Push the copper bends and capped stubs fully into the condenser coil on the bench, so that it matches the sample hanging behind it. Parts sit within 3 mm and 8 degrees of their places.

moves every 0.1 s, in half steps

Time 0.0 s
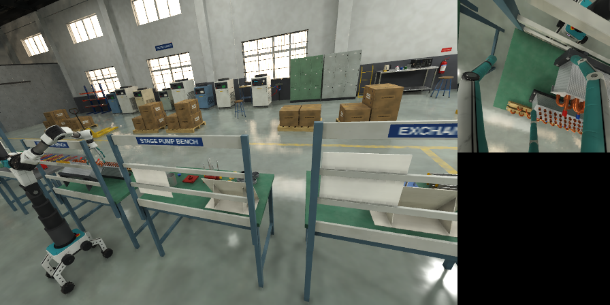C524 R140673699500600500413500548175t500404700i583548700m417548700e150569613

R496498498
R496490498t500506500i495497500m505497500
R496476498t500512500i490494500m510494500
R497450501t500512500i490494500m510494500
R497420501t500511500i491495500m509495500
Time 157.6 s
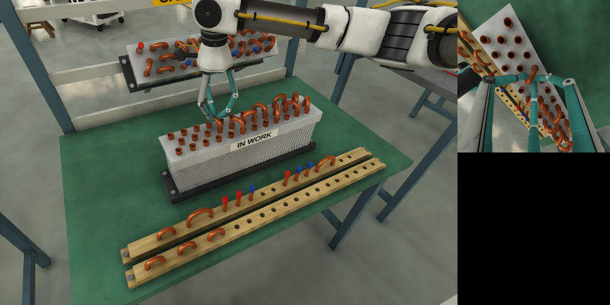C545 R494611395500600500553500585012t500479699i507504699m493504700e581545365

Rt500496500i505503500m495503500
Rt500498500i508505500m491505500
Rt500501500i507504500
R499496498t500503500
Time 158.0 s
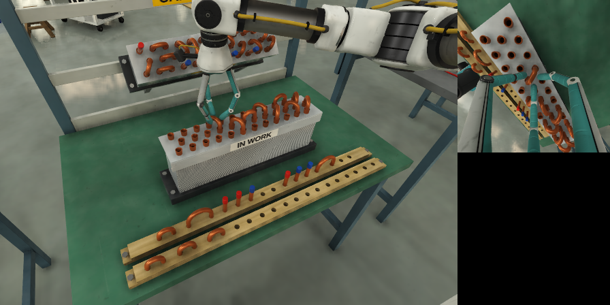C545 R494611395500600500553500585026t500476699i515509699m485509700e581545365

R499494498t500504500
R499482498
R500470492500498500500t500498500i504502500m496502500
R498458473500490500500t500494500i506503500m495503500
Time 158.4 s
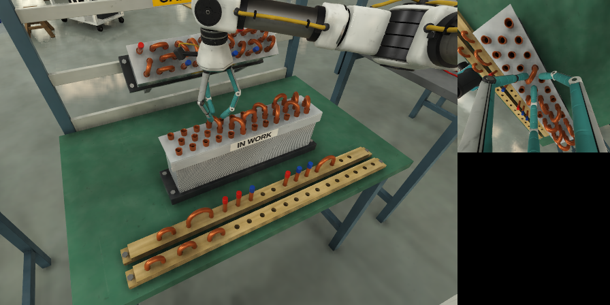C545 R494609395500600500553500585028t500480699i517510699m482510700e581544365

R497456447500480500500
R496466416500468500500e516490504
R496482395500458500500
R494496383499452498500
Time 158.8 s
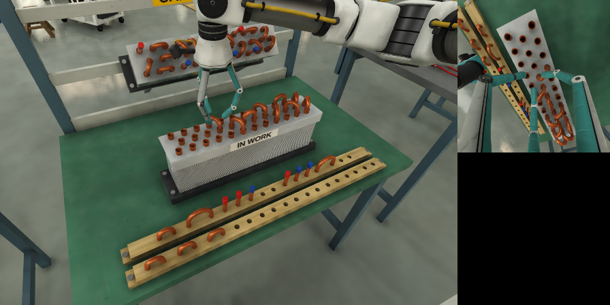C545 R494604384500600501540499592038t500474699i522513699m478513700e583543366

R495504378499450498500
R496514380498450499500
R497524384498450501500
R500538389498450501500
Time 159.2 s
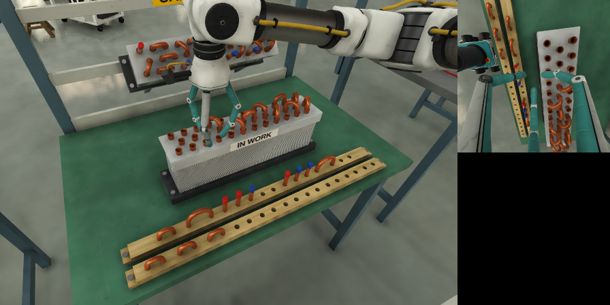C545 R493606365500600501512499599038t500474699i522513699m478513700e584546364

R502550395500448500500
R503562399499448498500e502532487
R504570403500450500500e502532485
R506578407498450501500
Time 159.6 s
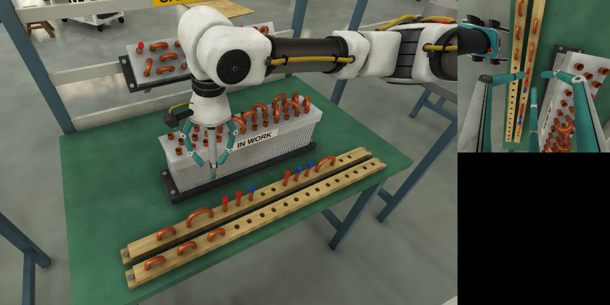C545 R494615349500600501483499598038t500474699i522513699m478513700e584551362

R507582410498452501500
R506588421500456500500
R506594436500464500500
R504602457500478500500
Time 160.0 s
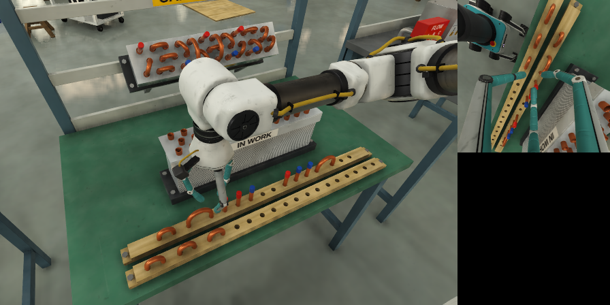C545 R495628337500600500460500592038t500474699i522513699m478513700e583558359

R501604477500488500500
R501588489e505532482
R500564494
R499534498
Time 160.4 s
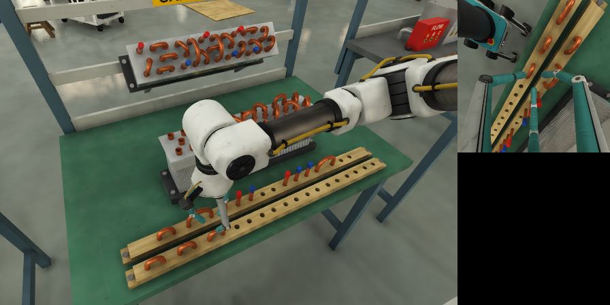C545 R495645333500600500453500589038t500474699i522513699m478513700e583564355

R499516498
R499504498
hold
hold
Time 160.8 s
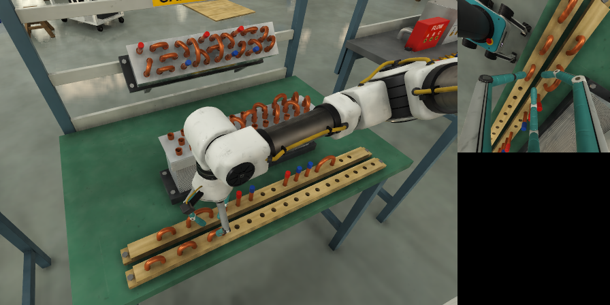C545 R495647333500600500454500589038t500474699i522513699m478513700e584565355

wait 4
R499508498
R499516498
R499522498
R499520498
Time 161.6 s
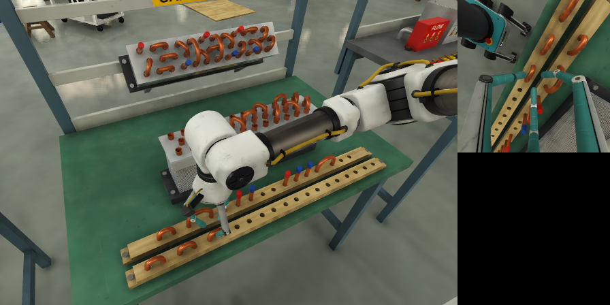C545 R495650333500600500454500589038t500474699i522513699m478513700e584566354

R499514498
R499508496
hold
hold
hold
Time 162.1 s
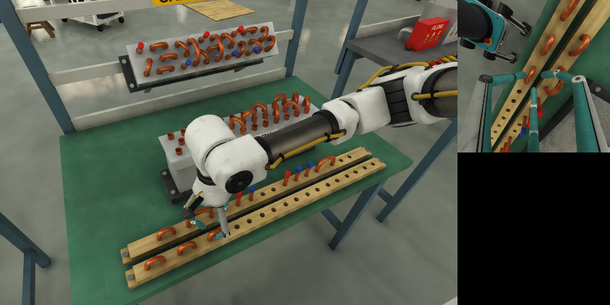C545 R495651333500600500454500589038t500474699i522513699m478513700e584567353

Rt500505500i496498500m505497500
hold
Rt500505500i496498500m505497500
Rt500505500i496498500m505497500
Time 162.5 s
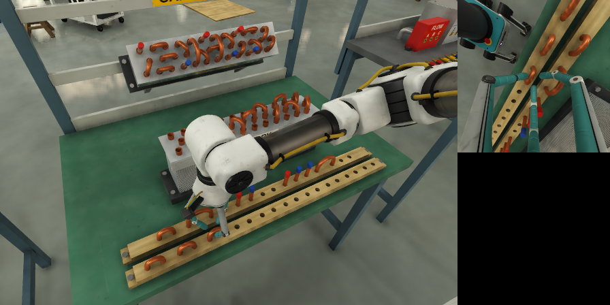C545 R495651333500600500454500589027t500480699i518511699m484510700e584567353

Rt500505500i496498500m505497500
Rt500505500i496498500m505497500
Rt500499500i496498500m505497500
Rt500499500i497498500m505497500
